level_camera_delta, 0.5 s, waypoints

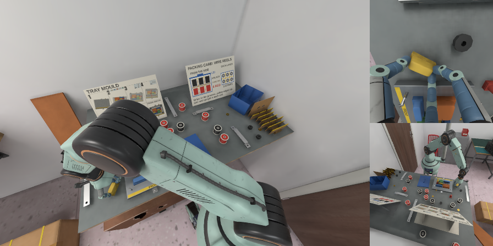R -355 670 145, 1 100 0, 11 0 99, 34, tips 0 -54 147, 8 6 148, -8 6 148. Base. Head -25 52. Camera 1521, 0 79 62, 100 0 0

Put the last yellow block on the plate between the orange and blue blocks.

R514442505500451500485t500511499i496493497m504493497 B500500500 E500499
